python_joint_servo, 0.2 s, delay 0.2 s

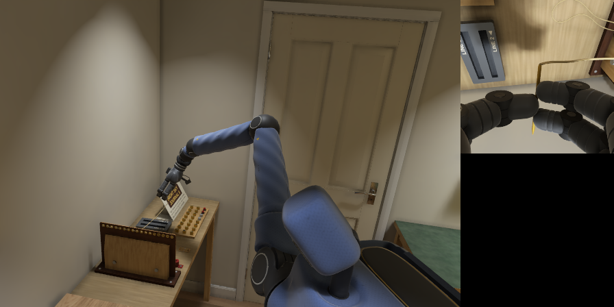R joints 21 126 -71 79 -16 45 28, 328 -1120 255, 44 -3 -90, 44 88 19, 0, tips 0 -10 159, 15 8 160, -15 7 160. Torso joints 646. Base. Camera 442 474 1073, -26 -91 -33, -97 25 7
arm.servo_j([0.374, 2.198, -1.238, 1.374, -0.275, 0.778, 0.491])
arm.gripper.move(0.000)
arm.move_thumb(0.000, -0.010, 0.159)
arm.move_index(0.015, 0.008, 0.160)
arm.move_middle(-0.015, 0.007, 0.160)
torso.move(0.646)
base.move(0.000, 0.000, 0.000)

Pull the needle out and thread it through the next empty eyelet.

arm.servo_j([0.199, 2.252, -1.210, 1.462, -0.099, 0.837, 0.121])
arm.move_thumb(0.000, -0.008, 0.157)
arm.move_index(0.015, 0.006, 0.159)
arm.move_middle(-0.015, 0.005, 0.159)
base.move(0.000, 0.000, -0.001)
